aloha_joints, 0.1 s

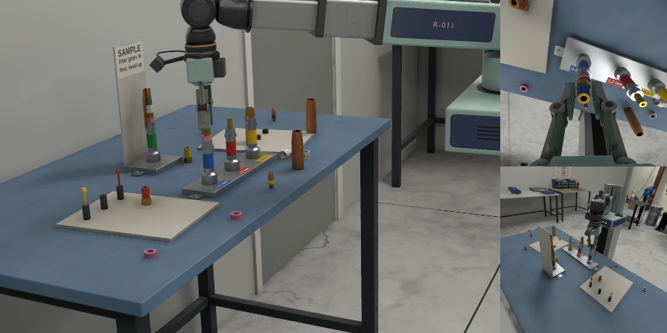R joints -33 97 100 114 0 -97 -167, 609 366 992, 0 0 -100, 34 -94 0, 23. Torso joints 651. Camera -205 1782 1388, 43 -85 -29, -90 -44 -5
[-0.581, 1.687, 0.100, 0.114, -0.002, -1.690, -2.912, 0.24, 0.651]

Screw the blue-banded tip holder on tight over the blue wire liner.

[-0.581, 1.687, 0.100, 0.114, -0.002, -1.690, -2.908, 0.08, 0.651]
